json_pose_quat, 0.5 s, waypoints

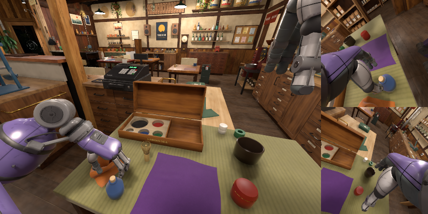R 419 -23 429, 0 0 -100, 100 0 0, 96, tips 15 -12 123, 21 106 124, 4 106 125, -13 107 122. L 328 296 116, 0 0 -100, -43 90 0, 54, tips 15 -12 124, 24 -81 126, 7 -81 125, -10 -41 66. Base. Head 29 28. Camera 187 44 465, 78 43 -46, 48 -88 0
{"right": {"position": [0.419, -0.023, 0.429], "rotation": [0.000, 0.707, 0.707, 0.000], "gripper": 0.096, "thumb": [0.015, -0.012, 0.123], "index": [0.021, 0.106, 0.124], "middle": [0.004, 0.106, 0.125], "ring": [-0.013, 0.107, 0.122]}, "left": {"position": [0.328, 0.296, 0.116], "rotation": [0.001, 0.218, -0.976, 0.001], "gripper": 0.054, "thumb": [0.015, -0.012, 0.124], "index": [0.024, -0.081, 0.126], "middle": [0.007, -0.081, 0.125], "ring": [-0.010, -0.041, 0.066]}, "base": [0.000, 0.000, 0.000], "head": [0.500, 0.482]}

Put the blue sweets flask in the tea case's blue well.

{"right": {"position": [0.419, -0.024, 0.430]}, "left": {"position": [0.327, 0.297, 0.084], "rotation": [0.000, 0.219, -0.976, 0.001], "gripper": 0.043, "thumb": [0.015, -0.017, 0.124], "index": [0.024, -0.076, 0.126], "middle": [0.007, -0.075, 0.125], "ring": [-0.010, -0.040, 0.067]}}
